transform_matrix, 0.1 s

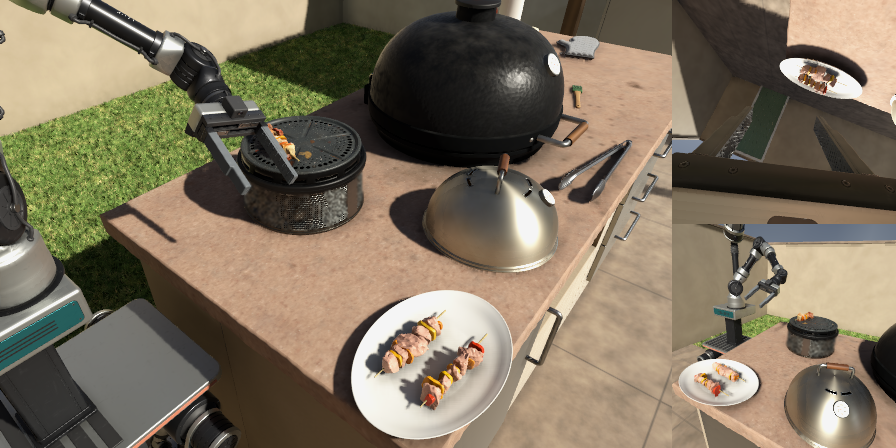R 392 -256 291, -17 -86 -48, 97 -4 -26, 96. Camera -66 -811 743, 60 52 -61, 65 -76 -1
matrix: -0.200 0.966 -0.166 0.392 0.503 -0.044 -0.863 -0.256 -0.841 -0.256 -0.477 0.291; gripper: 0.096

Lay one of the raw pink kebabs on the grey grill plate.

matrix: -0.001 0.960 -0.279 0.406 0.671 -0.206 -0.712 -0.302 -0.741 -0.187 -0.645 0.273; gripper: 0.082
